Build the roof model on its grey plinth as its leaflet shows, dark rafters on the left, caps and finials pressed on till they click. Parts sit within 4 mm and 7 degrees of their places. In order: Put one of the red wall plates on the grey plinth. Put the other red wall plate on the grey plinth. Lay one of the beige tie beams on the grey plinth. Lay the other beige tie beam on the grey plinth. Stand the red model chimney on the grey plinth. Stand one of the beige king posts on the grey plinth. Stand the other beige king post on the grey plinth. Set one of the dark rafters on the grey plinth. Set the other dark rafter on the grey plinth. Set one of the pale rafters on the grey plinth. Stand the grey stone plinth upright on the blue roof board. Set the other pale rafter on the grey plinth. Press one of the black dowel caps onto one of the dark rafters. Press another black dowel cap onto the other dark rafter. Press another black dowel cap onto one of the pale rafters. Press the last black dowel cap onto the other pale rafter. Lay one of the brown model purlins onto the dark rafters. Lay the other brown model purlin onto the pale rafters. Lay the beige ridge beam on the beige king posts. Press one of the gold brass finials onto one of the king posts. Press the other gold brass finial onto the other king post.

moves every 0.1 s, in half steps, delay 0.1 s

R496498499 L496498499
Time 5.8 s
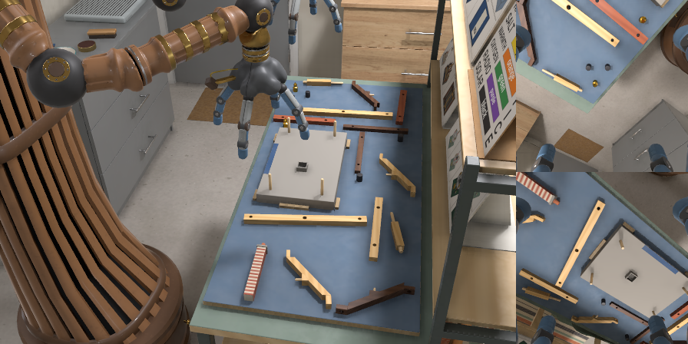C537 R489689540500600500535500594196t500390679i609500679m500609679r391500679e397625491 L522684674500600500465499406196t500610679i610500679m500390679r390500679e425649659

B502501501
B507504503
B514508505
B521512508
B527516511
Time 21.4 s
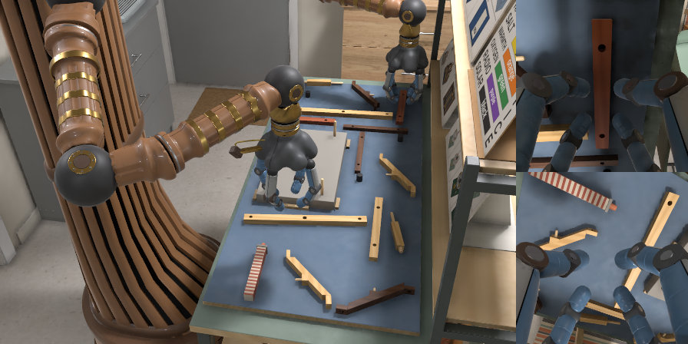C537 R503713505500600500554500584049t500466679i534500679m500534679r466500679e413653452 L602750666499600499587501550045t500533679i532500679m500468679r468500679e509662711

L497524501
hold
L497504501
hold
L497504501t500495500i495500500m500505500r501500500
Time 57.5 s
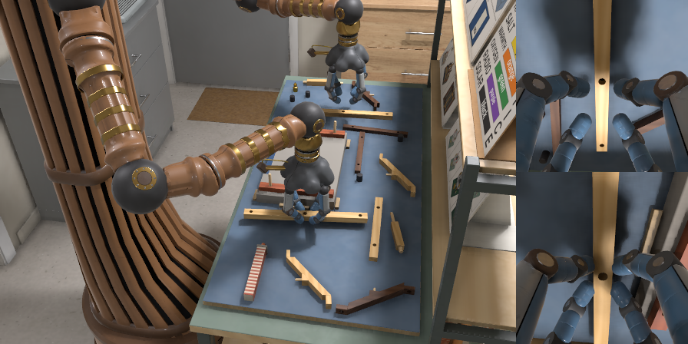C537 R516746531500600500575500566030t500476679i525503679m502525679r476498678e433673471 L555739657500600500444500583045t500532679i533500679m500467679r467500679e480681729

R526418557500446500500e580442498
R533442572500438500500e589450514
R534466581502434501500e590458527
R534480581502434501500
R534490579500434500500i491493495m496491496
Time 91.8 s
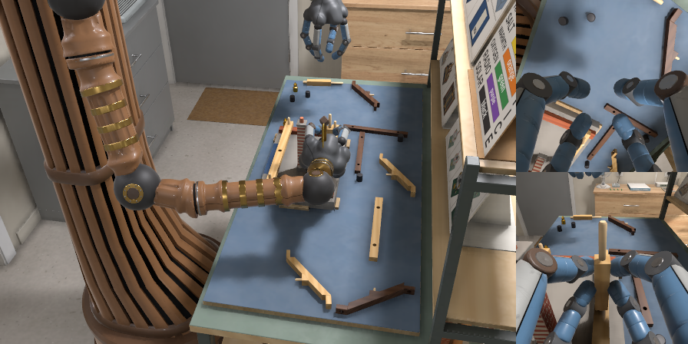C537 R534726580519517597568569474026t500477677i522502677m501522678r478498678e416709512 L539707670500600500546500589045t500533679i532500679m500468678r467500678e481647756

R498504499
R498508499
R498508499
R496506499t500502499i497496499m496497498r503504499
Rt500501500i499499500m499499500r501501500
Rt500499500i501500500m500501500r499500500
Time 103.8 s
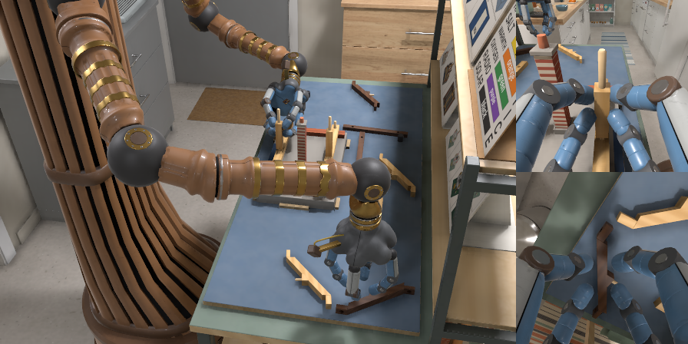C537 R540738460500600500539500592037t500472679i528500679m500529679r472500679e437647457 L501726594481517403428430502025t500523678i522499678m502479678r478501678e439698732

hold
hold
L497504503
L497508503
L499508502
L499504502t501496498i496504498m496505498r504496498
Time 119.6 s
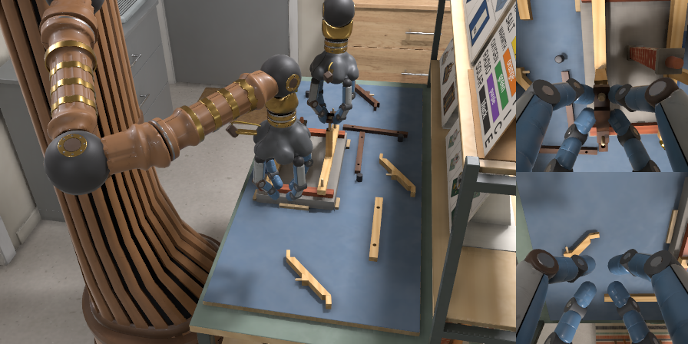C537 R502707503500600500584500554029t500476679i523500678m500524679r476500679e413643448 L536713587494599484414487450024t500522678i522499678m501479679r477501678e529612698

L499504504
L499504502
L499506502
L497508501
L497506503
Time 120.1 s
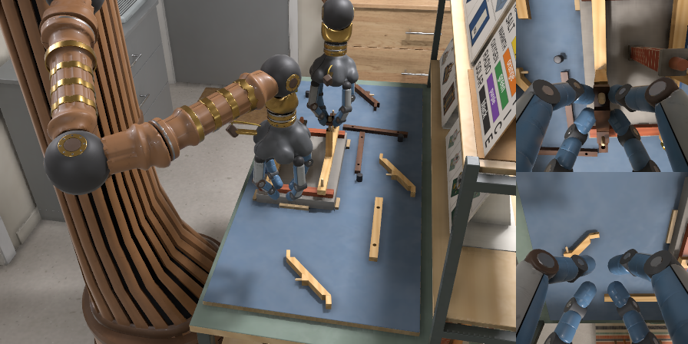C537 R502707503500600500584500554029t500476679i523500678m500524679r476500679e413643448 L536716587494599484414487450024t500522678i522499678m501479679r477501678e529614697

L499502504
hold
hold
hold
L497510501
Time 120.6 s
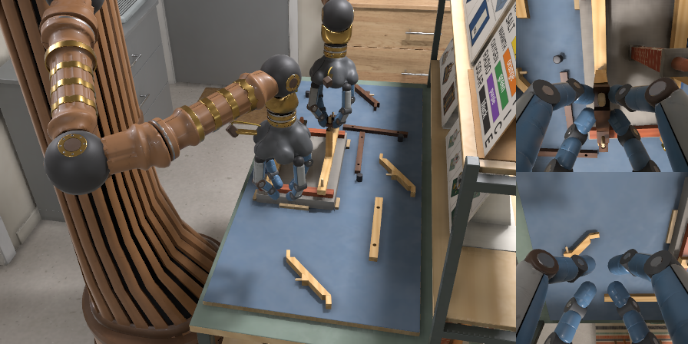C537 R502707503500600500584500554029t500476679i523500678m500524679r476500679e413643448 L536716587494599484414487450024t500522678i522499678m501479679r477501678e529614697

L497520501
L499518502503500499500
L499510504t500495498i495504498m496507496r505496498e504498484
L497504503503500499500t500498499i498502499m498502499r502499499e503498486
Lt500501500i501500500m500499500r499500500e502504490
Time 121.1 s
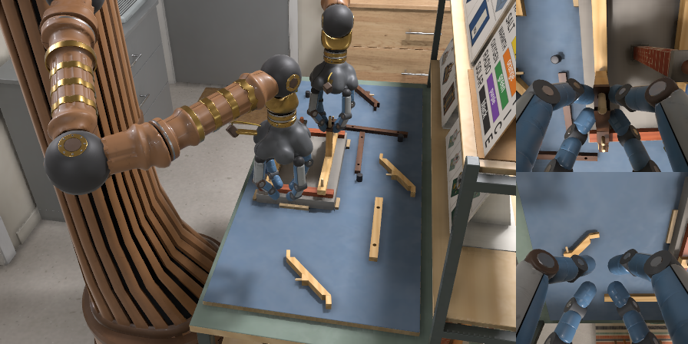C537 R502707503500600500584500554029t500476679i523500678m500524679r476500679e413643448 L536720587495599486414488450025t500523678i522498678m502478679r477501678e530615695

Lt500501500i502500500m500499500r498500500
Lt500502500i502501500m499498500r498499500
Lt500503500i502501500m499497500r497499500
Lt500503500i503501500m499497500r497499500
hold
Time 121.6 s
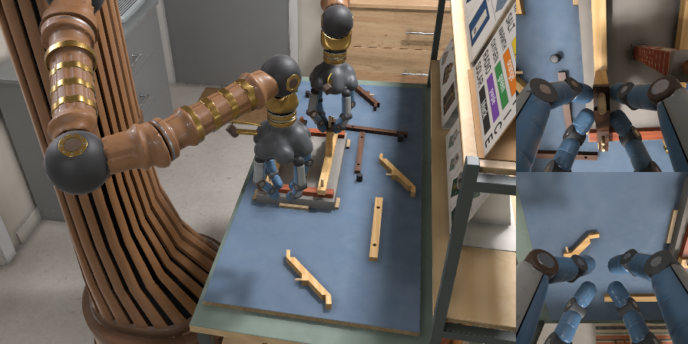C537 R502707503500600500584500554029t500476679i523500678m500524679r476500679e413643448 L536720587495599486414489450031t500526679i525498678m502476679r474501678e530616695

Lr499500500
Lm499497500
Lt500501500i501501501r500499501
Lr499499501
hold
L499494504
L500472506
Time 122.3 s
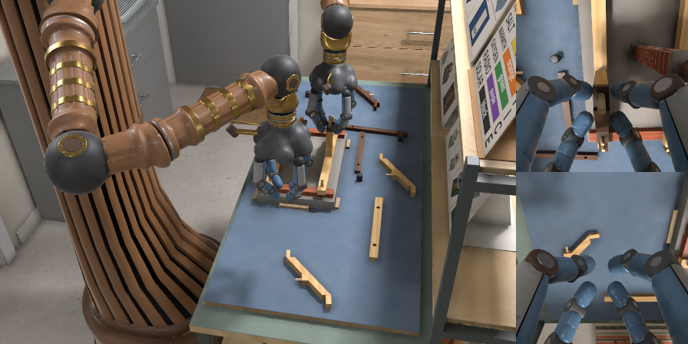C537 R502707503500600500584500554029t500476679i523500678m500524679r476500679e413643448 L536720587495599486414489450037t500528679i528499679m501472679r472500679e530615695

L503450516e499470515
L515450552502494501500e492466540
L526466591504490501500e480474570
L534496613504486501500e473484584
L538522621504482501500e469496582
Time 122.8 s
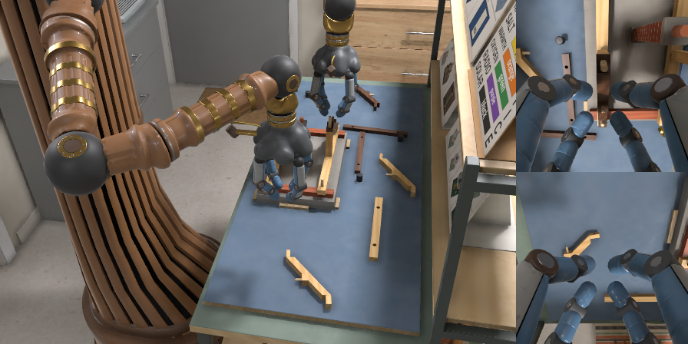C537 R502706503500600501584500554029t500476679i523500678m500524679r476500679e413642448 L540710601496599487417489445037t500528679i528499679m501472679r472500679e526607710

L538536621506478502500e467508577
L541534620506476500500e464510572
L539534619506476500500e465506564
L536536620508476501500e465510559
L536534620509474499500e464512555
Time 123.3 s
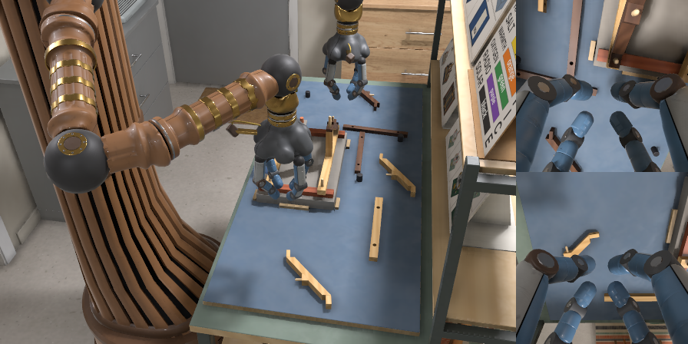C537 R502707504500600500584500554029t500476679i523500678m500524679r476500679e413643448 L550719630497599490429491430037t500528679i528499679m501472679r472500679e517609727

L536534620507474498500e467506548
L537534618507476498500e469506542
L539534619507476498500e467510541
L537532618507476498500e470514536
L535534618505478498500e471516532
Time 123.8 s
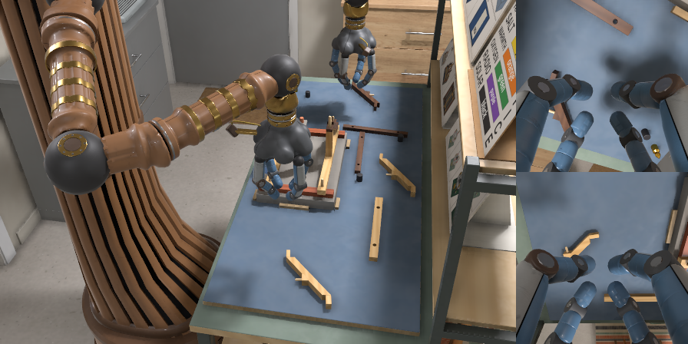C537 R502706504500600500584500554029t500476679i523500678m500524679r476500679e413643448 L562730666499600496449496414037t500528679i528499679m501472679r472500679e505612744

L534532613505482498500e476520525
L532528604504484500500e480516520
L522522577503488499500
L515514551503494497500
L508504524
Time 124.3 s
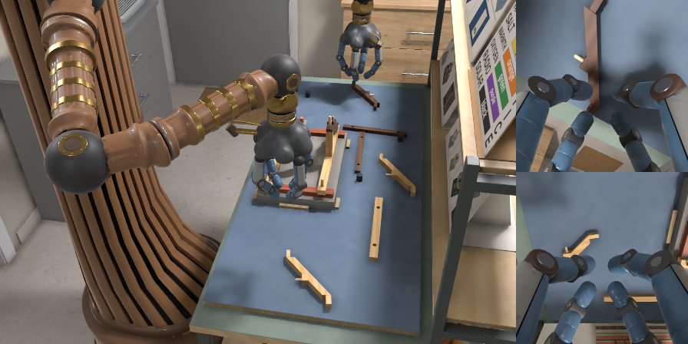C537 R502707504500600500584500554029t500476679i523500678m500524679r476500679e413643448 L570738693499600499463499407037t500528679i528499679m500472679r472500679e499615750

L500500506
hold
hold
hold
hold
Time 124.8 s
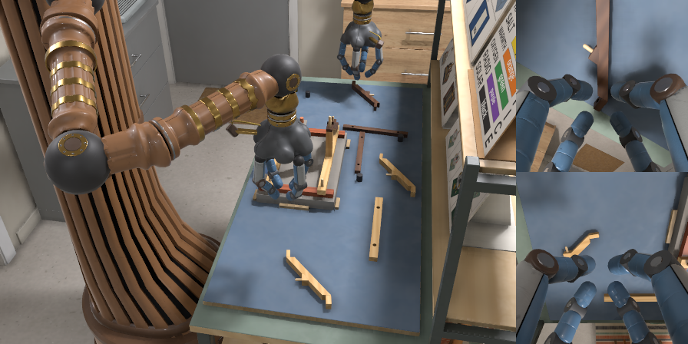C537 R502707504500600500584500554029t500476679i523500678m500524679r476500679e413643448 L571738695500600500463500407037t500528679i528499679m500472679r472500679e499616750

L499498497
hold
L497496497
hold
hold
hold
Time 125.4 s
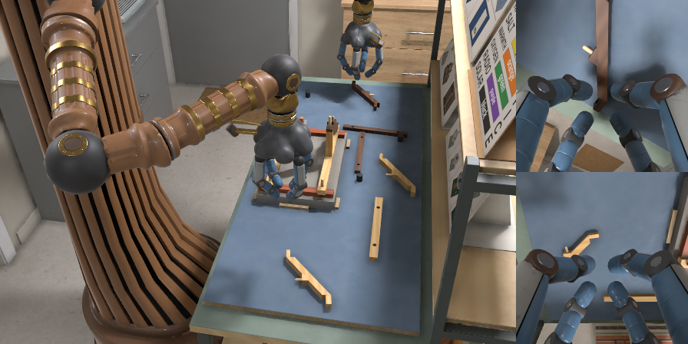C537 R502707504500600500584500554029t500476679i523500678m500524679r476500679e413643448 L571738694500600500463500407037t500528679i528499679m500472679r472500679e499615750

L497520501
L497542501e507530488
L497556501e511536483
L497558501500498500500e509540482
L496548500e508538484
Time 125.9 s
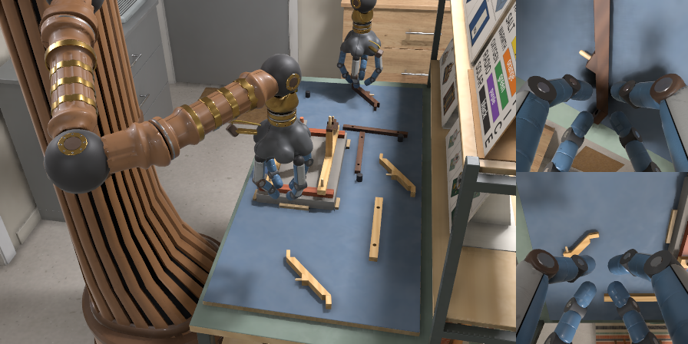C537 R502707504500600500584500554029t500476679i523500678m500524679r476500679e413643448 L570749695499600500463500407037t500528679i528499679m500472679r472500679e500623748

L496530499
L496514499
hold
Li501501500
Lt500498500i497501500m500502500r502500500
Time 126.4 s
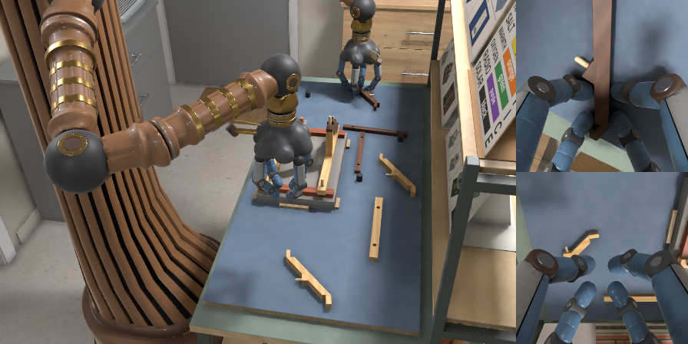C537 R502707504500600500584500554029t500476679i523500678m500524679r476500679e413643448 L570754694500600500464500407037t500528679i528499679m500472679r472500679e500626747

Lt500496500i495501500m500505500r504500500
hold
Lt500496500i494501500m500505500r505500500
Lt500495500i493501499m500505500r505500500
Lt500501500i493500499m499500500r505500500
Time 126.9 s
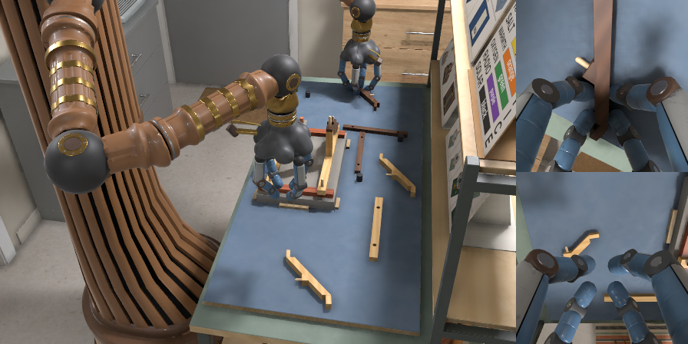C537 R502707504500600500584500554029t500476679i523500678m500524679r476500679e413643448 L571753694500600500464500407027t500523679i525500680m501476679r477500679e500625747

Lt500501500i495500499r500500499
Lt500497498i493500496m499506497r505499497
Lt500492497i489501494m499511495r509499495
hold
L497500501r509499496
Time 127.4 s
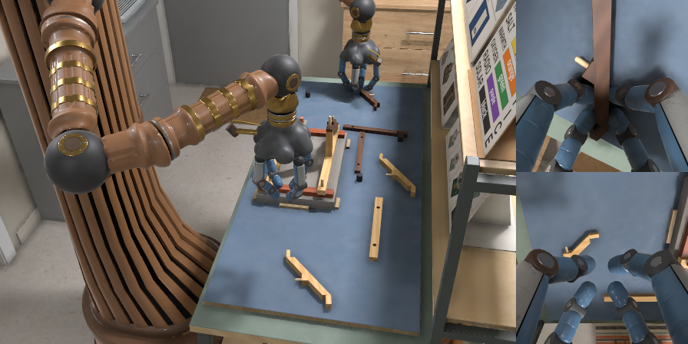C537 R502707504500600500584500554029t500476679i523500678m500524679r476500679e413643448 L570754694500600500464500407023t500522678i521498678m502479678r479501678e500626747

hold
Lm497508496
Li492503496
hold
R499496504t500498499i503500500m500503500r498500500 L497496501r507497496
R505488521504498501500t500494499i507500500m500507500r493500500 L496472499
R514478542508494501500t500494500 L497444490498502499500
R523468564516490502500 L492420465493512497500i492504496m496508496r507496497e501454509
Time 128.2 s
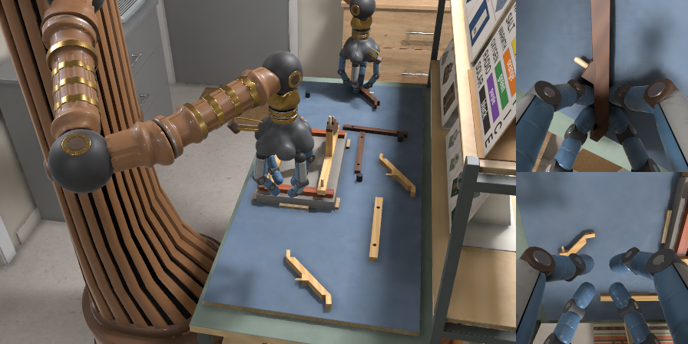C537 R504704508500600503583499555038t500471679i528500678m500528679r471500679e416643449 L570748694500600500463500407023t500522678i521498678m502479678r480502677e499622748

R530460580523486502500 L485410437489522496500e498450510
R535454588530482500500 L479414413483532494500e497466507
R536452592534480500500 L477424397480540490500e495480507
R535452594537480499500 L474430392477546487500t500494497i493505497r507495497e496490505
R538452593539480498500 L472434391476548485500e497498503
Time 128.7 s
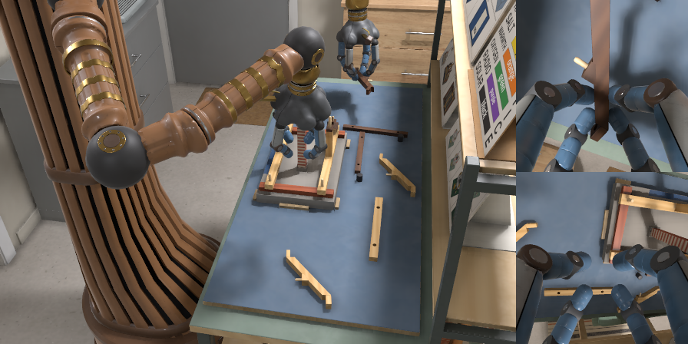C537 R513692533496595529573483566042t500470679i530500678m500530679r469500679e431646455 L565726670506599484435491424023t500521678i521498678m501479678r480502678e498612751

R537454595542478496500 L473434390475550480500e493504506
R537454595540480496500 L475432390474552478500e493508506
R535454594538482495500 L472434391476552474500e497514501
R535454594537484493500 L472434391474550471500e501516496
R533458589533486493500 L473434390475548469500e505520493
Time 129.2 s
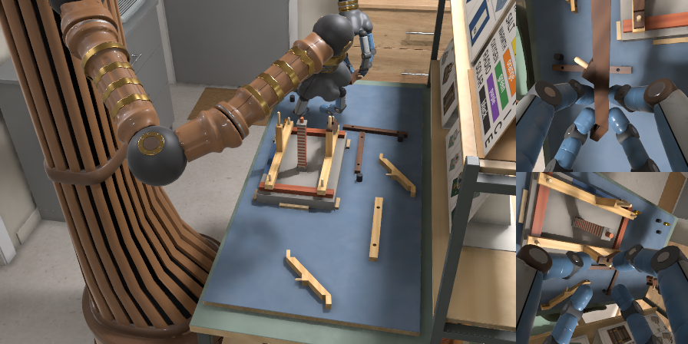C537 R523679560490580560559457568042t500470679i530500678m500530679r469500679e446654465 L559708639513590459407498464023t500521678i521499679m501479678r480502678e496613753

R530462580526490493500 L474434392478546466500e508522490
R521472559519494494500 L475434390480542467500m495508497r507494497e518520481
R511480538512498496500 L472436391482538468500e524516475
R504490517 L474438394484534468500e528514470
L476442404486526474500e530514466
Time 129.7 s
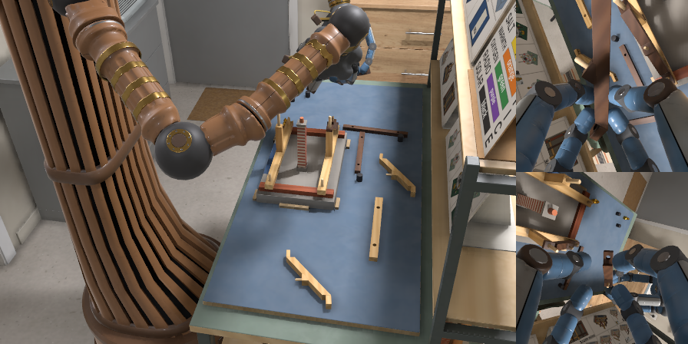C537 R529672575489571570554445564042t500470679i530500678m500530679r469500679e454656472 L553691609519577439403524500023t500521678i521499679m501479679r480501678e501616747

L481456427490518481500e526508469
L486470452494510487500
L492484476496504494500
Lm494508495r507494496
hold
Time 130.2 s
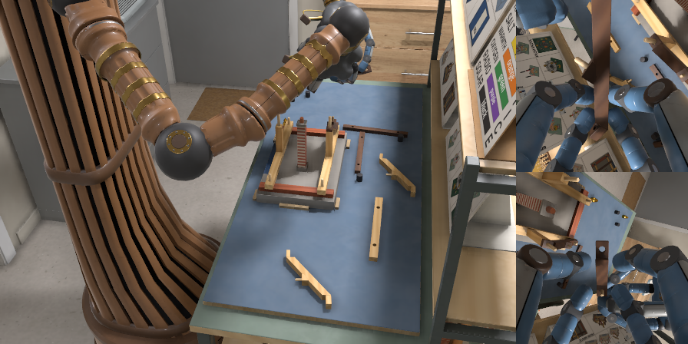C537 R529672575489570570554445564042t500470679i530500678m500530679r469500679e453656472 L551684597521572433406534508023t500521678i521499679m501479679r480501678e505617743

hold
hold
hold
R496498499
R495500496
hold
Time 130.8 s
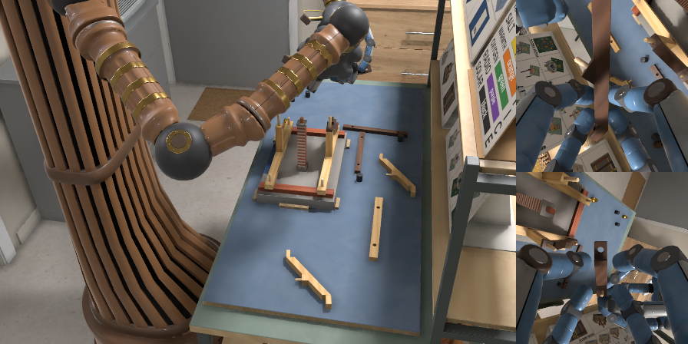C537 R529672575489570570554445564042t500470679i530500678m500530679r469500679e453657472 L551684598521571433406534507023t500521678i521499679m501479678r480501678e505617743

hold
hold
R496516518500498500500
R494534534503496499500
R492536538
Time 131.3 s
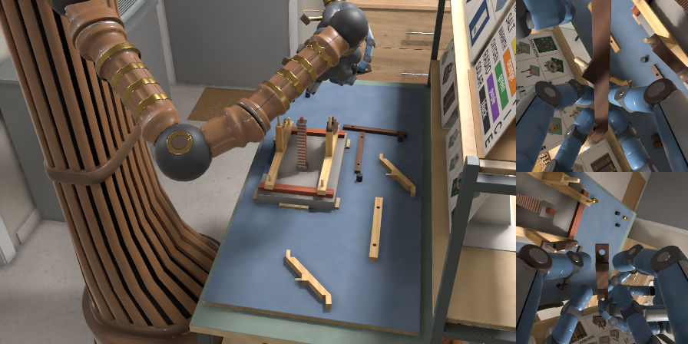C537 R528676578488570571553444564042t500470679i530500678m500530679r469500679e454659474 L551684598521571433406534507023t500521678i521499679m501479678r480501678e505617743

R491528529
R494514517
hold
hold
Rt500503500i498500501m500497500r503500500
Rt500506500i496500501m500495500r505500500
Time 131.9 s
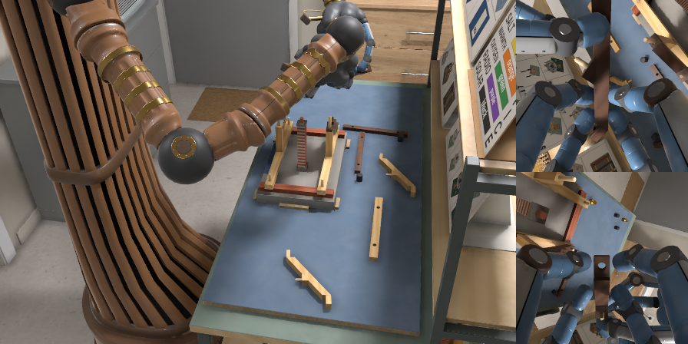C537 R528680582488570571553444564042t500470679i530500678m500530679r469500679e454662476 L551684598521571433406534507023t500521678i521499679m501479678r480501678e505617743

Ri495500500m500495500r505500500
Rt500506500i494500500m500495500r506500500
Rt500506500i494500500m500495500r506500500
Rt500501500i499500500m500498500r506500500
Rt500503498i496500498m500496498r503500498
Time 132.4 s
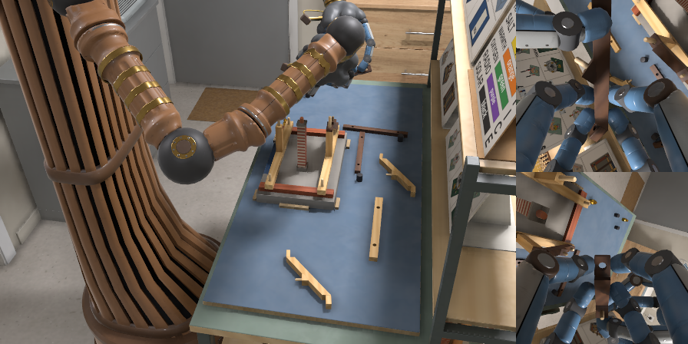C537 R528680582488570571553444564029t500477680i525501680m500525680r476500680e454662476 L551684598521571433406534507023t500521678i521499679m501479678r480501678e505617743

Rt500506497i491499495m499492496r507501496
Rt500507496i489499494m499490495r508501495
hold
Ri491497496
Rr506502497
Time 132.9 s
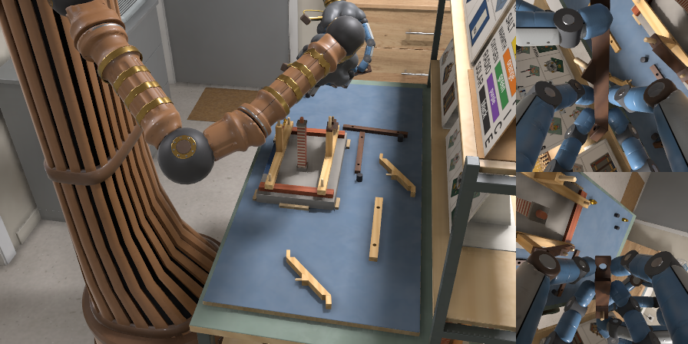C537 R528680582488570571553444564025t500478678i523502678m502523678r478499678e454662476 L551684598521571433406534507023t500521678i521498679m501479678r480501678e505617743

Ri492496497m497492496r506503497
Lt500495497i495504497m496506497r505496497
Lt500498499i498501499m498502499r502498499
Lt500501500i501500500m500499500r499500500
Ri492495496r506504497 Lt500502500i501500500m500499500r499500500
Lt500502500i502501500m499498500r498500500
Lt500503500i503501500m499498500r497499500
Ri492494496m496493496 Lt500506500i507501500m499494500r493499500
Lt500507500i508502500m499493500r492499500
Li506501500
Li503501500r496499501
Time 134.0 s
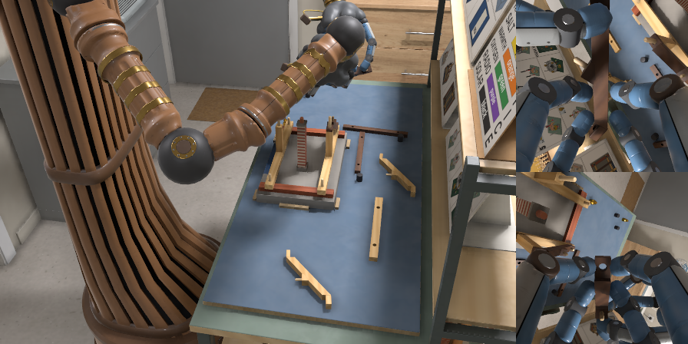C537 R528680582488570571553444564025t500478678i523502678m501523678r478499678e454662476 L551684598521571433406534507039t500529678i529499679m501471678r472501678e505617743

R496500500498500499500m496493497r506505497 L497494503
R485508507492492493500 L491478518
R471518515483482483500e516478497 L486464542503502499500t500498500i498501500m499502500r502500500
R462524522473472475500e530462499 L480470576510508495500t500496500i496501500m499504500r505500500
R458528527464462471500 L476486604522514493500i496500500r500499500
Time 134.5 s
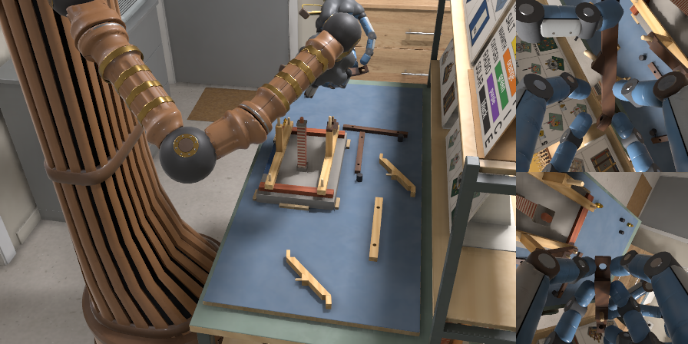C537 R524683584488577563542446573025t500478678i523502678m501523678r478499678e456658475 L549679604521572434407535509040t500530678i530500679m500470679r470500679e500610750

R457530529459456472500 L476516615535524492500t500496500i495500500m500504500e467418530
R460530528456452475500 L481540614544534491500t500501500i499500500m500501500r501500500e483424511
R461530524456450479500 L485556610550540491500t500498499i495500498m500505498r508500498e502430490
R464530523458450482500m495492496r506506497 L483560607553544494500t500499500i498500500m500502500r502500500e512436479
R461530524458448486500 L483558607554546499500t500501500i500500501m501500500e523444468
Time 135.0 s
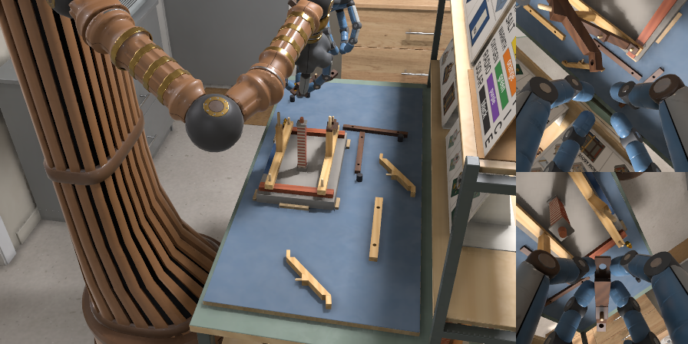C537 R513692590490597524493475597026t500478678i523501678m501523678r478499678e475642484 L544688636513590459418533547032t500526678i525500678m500475678r474500678e494590754

R459534525457448490500 L482558606552546503500t500498500i497500499m500503499r503500499e528460466
R458538527457450495500e577446591 L482556604545542504500t500499501i499500501m500501501r501500501e521470472
R458540527462456499500e574432594 L484554599538536506500t500499500i497500499m500502500r502500499e520482475
R468536518472468500500e553446575 L487542574528526506500t500496498i493500497m500506497r506500497
R480530507484480503500e527480548 L491526548518514504500t500499499i499500499m500501499r501500499
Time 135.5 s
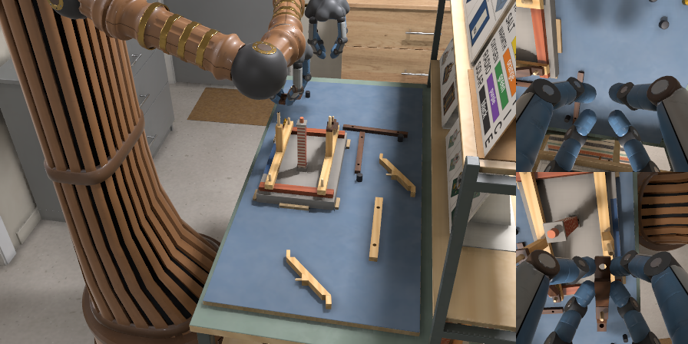C537 R504703596494598483450512586026t500478678i523502678m501523678r478499678e494626506 L540704665501600494443506582029t500525679i523500678m500477678r475500678e497583750

R489518500493492502500 L492512521510506502500t500497499i496500498m500504498r505500499
Lt500496499i495500498m500505498r506500498
L497498497
hold
Lt500504503i508500504m500493504r494500504
